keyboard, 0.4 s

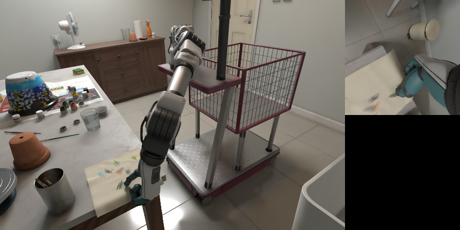R -148 464 375, -78 61 16, 39 67 -64, 24, tips 15 20 124, 15 74 125, 6 43 75, -10 40 67. Camera 1200, -3 50 87, 100 6 0

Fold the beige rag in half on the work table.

> r18 x6 thumb 0 4 0 index 0 -4 0 middle 0 0 -1 ring 0 0 -1
